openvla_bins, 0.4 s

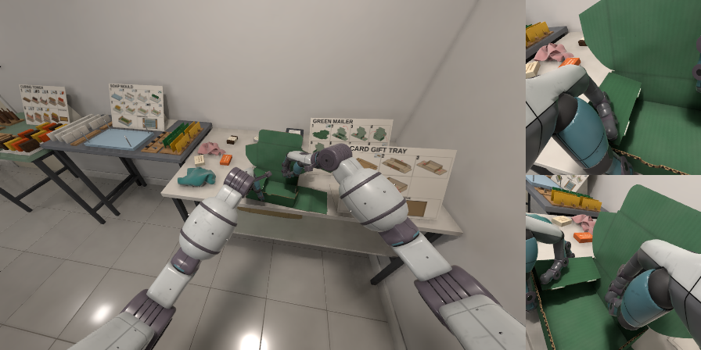R 112 1 795, -28 65 71, -44 -74 51, 0, tips 21 58 148, 30 68 153, 6 67 151. L -25 62 829, 34 56 75, 36 66 -66, 73, tips 20 0 153, 29 -40 120, 7 -146 152. Base. Head 4 42. Camera 1432, 0 -74 -67

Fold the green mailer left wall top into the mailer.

95 127 140 119 108 144 13 126 113 134 128 138 132 127 132 130 128 128 128 128 128 128 149 128 130 128 128 124 133 124 139 131 128 128 128 128 128
